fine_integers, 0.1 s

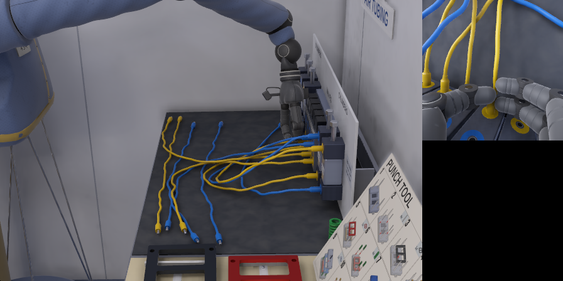R 925 -64 57, 7 -36 -93, -12 92 -36, 0, tips 0 -7 158, 15 13 158, -15 14 161. Base. Camera 773 -1792 821, -5 91 -40, 100 4 -3
92547,-6395,5719,-2033,30381,-5679,0,0,-701,15759,1517,1306,15832,-1517,1415,16077,0,0,0

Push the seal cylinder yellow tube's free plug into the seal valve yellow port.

92595,-6344,5885,-2022,30384,-5669,1346,0,-2101,15859,1517,2005,16032,-1517,2015,15978,-21,-3,-3
